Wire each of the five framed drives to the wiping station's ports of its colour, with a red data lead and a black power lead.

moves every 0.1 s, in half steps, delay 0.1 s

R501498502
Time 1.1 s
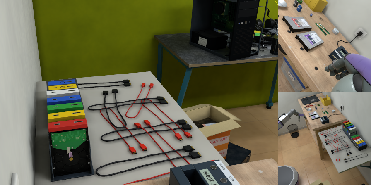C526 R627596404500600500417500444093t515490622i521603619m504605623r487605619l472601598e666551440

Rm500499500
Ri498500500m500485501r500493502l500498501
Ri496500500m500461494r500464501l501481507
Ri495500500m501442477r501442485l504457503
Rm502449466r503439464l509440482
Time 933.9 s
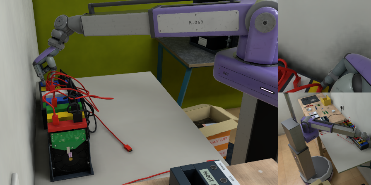C526 R416631530521592466404512473000t516535623i518559622m507532570r492528564l482530557e454579549

R501504497t507540476i505468485m500500501r500501499
Rt508543473i506465482
Rm499500500
Ri507464481m500500499
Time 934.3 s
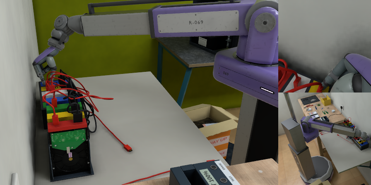C526 R416631530521592466404512473000t516536623i517559622m507532571r492529564l483530557e454579549

hold
R502506499
hold
R499508498
R499508498
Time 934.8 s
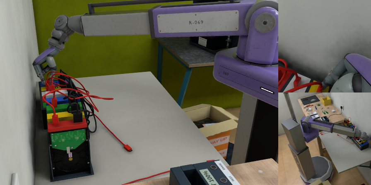C526 R416631530521592466404512473000t516536622i517559622m507532570r492529564l483530557e454579549

hold
R501508497
hold
hold
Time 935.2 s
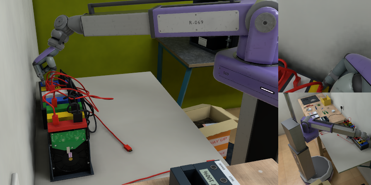C526 R416631530521592466404512473000t516536622i517559622m507532570r492529564l483530557e454579549

R502510499
R502512499
R501514497
R498514496
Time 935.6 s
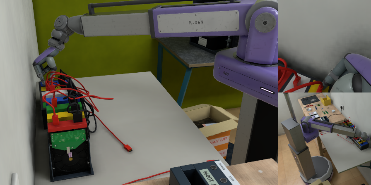C526 R416631530521592466404512473000t516536622i517559622m507532570r492529564l483530557e454579549

R498514496
R499516498
R504516498
R505516497t505540475i507462480
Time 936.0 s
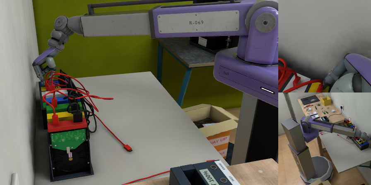C526 R416631530521592466404512473000t517537622i517560622m507532570r492529564l483530557e454580549

R505516497
hold
R502516499
R501516497
R501516497
hold
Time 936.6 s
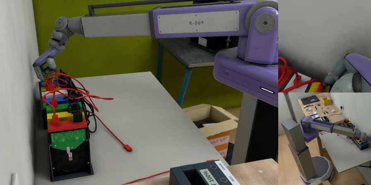C526 R416632530521592466404512473000t516537622i517560622m507532570r492529564l483530557e454580549

hold
R501510497
R502506499
R502502499
R502498499
R502496499
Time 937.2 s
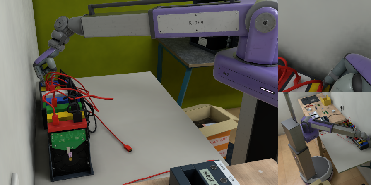C526 R416632530521592466404512473000t516537622i517560622m507532570r492529564l483530557e454580549

R502496499
Rt505537478i506464482l501501500
Rt504530485i504472489m500500499r500499498l501501499
Rt503522490i503481493
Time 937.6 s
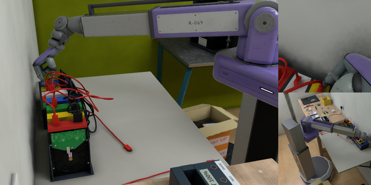C526 R416631530521592466404512473000t515537622i517560622m507532570r492529564l483531556e454580548

R500496500t503521491i502482494
hold
Rt503523490i502479493r499500500l501500501
R502494499t505527487i504475491
Rt506531484i505471488
